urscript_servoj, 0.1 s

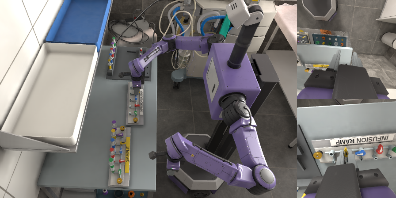R joints 70 28 108 90 -67 -121 -87, 528 -92 49, 1 0 -100, -10 99 0, 13. L joints 112 101 82 123 -39 -130 -118, 360 440 162, 0 0 -100, 12 99 0, 38. Torso joints 768. Camera 496 864 1159, -3 -63 -78, -100 0 4
servoj([1.2225, 0.4963, 1.8875, 1.5745, -1.1609, -2.1067, -1.5161]) # right
rq_move(219) # right
servoj([1.9524, 1.7624, 1.4345, 2.1394, -0.6814, -2.2701, -2.0530]) # left
rq_move(151) # left
set_torso([0.768])

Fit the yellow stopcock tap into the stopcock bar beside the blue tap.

servoj([1.2288, 0.4932, 1.8810, 1.5720, -1.1494, -2.1160, -1.5074]) # right
rq_move(192) # right
servoj([1.9524, 1.7646, 1.4335, 2.1415, -0.6832, -2.2688, -2.0539]) # left
